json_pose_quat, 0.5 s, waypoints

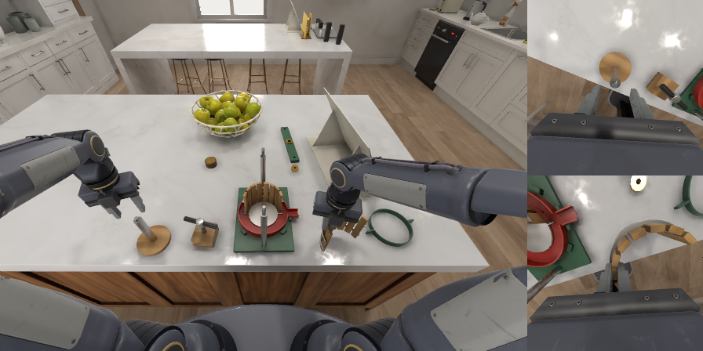R 357 -186 140, -1 0 -100, -24 -97 0, 8. L 378 372 188, 0 0 -100, 33 -94 0, 52. Base. Head 0 47. Camera 52 0 682, 68 0 -73, 0 -100 0
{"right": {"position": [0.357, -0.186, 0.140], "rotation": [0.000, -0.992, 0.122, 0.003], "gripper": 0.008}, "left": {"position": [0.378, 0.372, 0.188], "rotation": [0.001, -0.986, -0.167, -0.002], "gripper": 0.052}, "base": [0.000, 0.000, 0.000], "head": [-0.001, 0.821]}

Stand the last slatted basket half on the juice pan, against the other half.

{"right": {"position": [0.379, -0.141, 0.203], "rotation": [-0.002, -0.987, -0.159, 0.004], "gripper": 0.000}, "head": [-0.003, 0.821]}
